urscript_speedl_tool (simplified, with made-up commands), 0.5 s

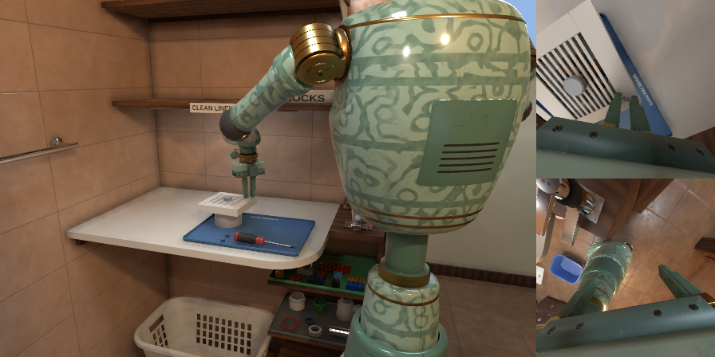R 464 313 1133, 0 100 0, 92 0 40, 110. L -71 409 1310, 1 100 1, 89 -1 46, 16. Base. Camera 514, 0 26 97, 100 0 0

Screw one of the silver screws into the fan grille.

right: speedl(in_tool([0.000, 0.000, 0.000, 0.00, 0.00, 0.00]), a=5)
right: rq_move(0)
left: speedl(in_tool([0.000, 0.000, 0.000, 0.01, 0.00, -2.25]), a=5)
left: rq_move(219)
set_base([0.000, 0.000, 0.000])
